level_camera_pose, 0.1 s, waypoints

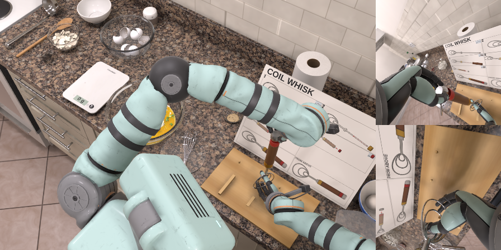R 199 1114 586, -31 11 94, 4 99 -11, 42, tips 14 13 105, 19 72 106, 4 64 107. L 206 854 577, 0 100 0, 31 0 -95, 19, tips 14 -24 105, 18 -55 105, 3 -56 105. Base. Camera 1197, -2 81 58, 100 2 0
R550778397469511594504599489042t500500500i500500500m500500500 L552713394500600500531500405019t500500500i500500500m500500500 B500500500

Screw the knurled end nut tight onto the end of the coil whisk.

R550778397469510595504599490027t501517498i499489500m500491498 L552715394500600500531500405003t501490497i500506498m500505498 B501500499
